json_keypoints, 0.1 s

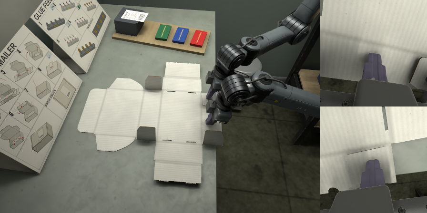R 472 -33 22, 17 -3 -98, -13 -99 0, 0. L 490 83 17, 20 -13 -97, -5 -99 12, 0. Base. Camera 689 629 791, -2 -63 -78, -100 3 0
{"right": {"points": [450.8, -30.1, 140.1, 473.0, -23.3, 22.0, 470.4, -43.1, 22.0]}, "left": {"points": [466.5, 98.2, 134.0, 489.8, 73.0, 18.6, 490.8, 92.8, 16.2]}, "base": [0.0, 0.0, 0.000]}

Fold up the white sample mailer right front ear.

{"right": {"points": [449.3, -42.7, 138.1, 471.4, -35.1, 20.0, 469.2, -55.4, 20.0]}, "left": {"points": [459.7, 84.7, 130.0, 483.5, 60.1, 14.6, 484.0, 80.0, 12.2]}, "base": [-0.1, 0.0, 0.000]}
